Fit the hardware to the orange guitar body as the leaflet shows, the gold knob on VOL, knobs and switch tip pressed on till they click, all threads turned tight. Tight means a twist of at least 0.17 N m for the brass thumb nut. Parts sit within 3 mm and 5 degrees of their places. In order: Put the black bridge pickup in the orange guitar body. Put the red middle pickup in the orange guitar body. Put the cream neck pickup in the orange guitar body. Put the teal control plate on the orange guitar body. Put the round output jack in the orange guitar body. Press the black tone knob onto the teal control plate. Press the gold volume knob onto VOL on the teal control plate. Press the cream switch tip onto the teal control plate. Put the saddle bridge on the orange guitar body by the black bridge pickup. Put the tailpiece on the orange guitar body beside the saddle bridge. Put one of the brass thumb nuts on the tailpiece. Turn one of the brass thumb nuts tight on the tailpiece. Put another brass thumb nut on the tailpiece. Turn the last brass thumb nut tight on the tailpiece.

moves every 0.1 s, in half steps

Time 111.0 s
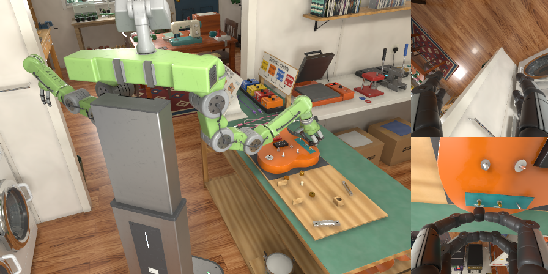C532 R626714580537591519456500590014t518486630i518515631m482505630r482495629e538678530 L287664650495584554453546425126t518574647i518426647m482426647r482574647e348645578

Ri498484491
Ri498484491
Ri498484491
Ri498484491
Ri498484491
Ri498484491
Ri498484491
Ri498484491
Rt501510495i497484491
Ri497484491
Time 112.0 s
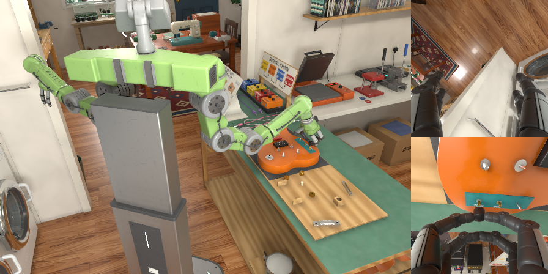C532 R626714580538591519456500590014t518486631i518515631m482505630r482495629e538678530 L287664650495584554453545425126t518574647i518426647m482426647r482574647e348645578

Ri497484491
Ri497484491
Ri497484491
Ri497484491
Ri497484491
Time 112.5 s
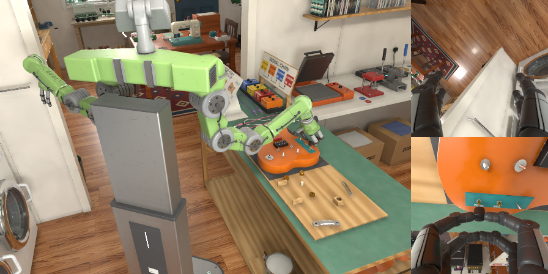C532 R626714580538591519456500590014t519486631i518515631m482505630r482495629e538678530 L287664650495584554453546425126t518574647i518426647m482426647r482574647e348645578

Ri497484491
Ri497484491
R501504497i497484491
R501510497i497484491
R501512497i497484491
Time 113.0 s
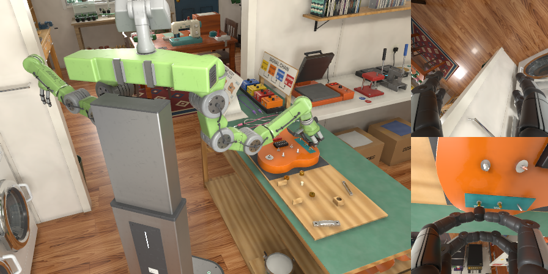C532 R626715580538591519456500590013t519486631i518515631m482505630r482495629e538679530 L287664650495584554453546425126t518574647i518426647m482426647r482574647e348645578

R501510497i497484491
R501510497i497484491
R501512497i497484491
R501512497i497484491
